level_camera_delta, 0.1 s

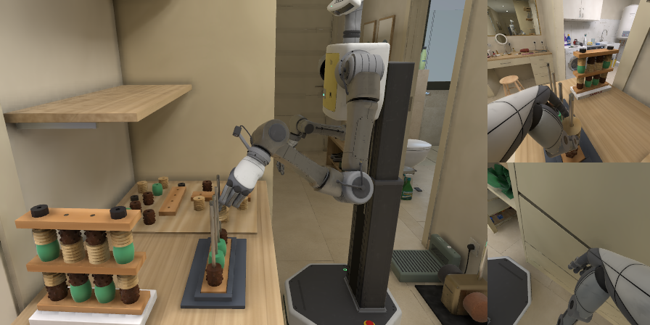R 249 558 1603, 38 93 0, -93 38 0, 104, tips 9 -10 133, 25 112 135, 7 113 135, -11 113 131. L -65 374 786, -53 84 12, 17 -4 98, 18, tips 15 -27 134, 17 -75 135, 7 -48 68, -11 -47 60. Base. Camera 1400, 0 31 95, 100 1 0

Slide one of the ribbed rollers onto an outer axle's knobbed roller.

R500500500i500500500m500500500r500500500 L501528500500500500485t501475492i503526492m500500500r500500500 B500500500
